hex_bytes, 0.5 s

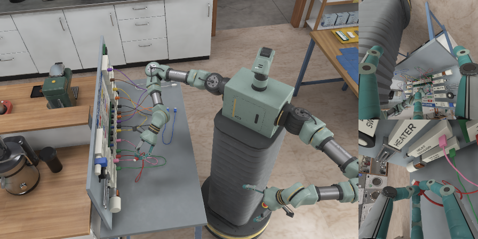R -262 1276 896, -53 57 -63, 37 82 43, 5, tips 0 -4 140, 13 3 144, -14 3 144. L 299 1205 598, -41 85 34, -22 27 -94, 142, tips 0 82 147, 71 -41 147, -71 -41 147. Base. Camera 1491, -3 74 67, 100 4 0

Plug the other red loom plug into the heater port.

A0D6AC85878CBB4AAEE2E8007F180F800800800800800800800800800800800800000800800800800800800800800800800800800
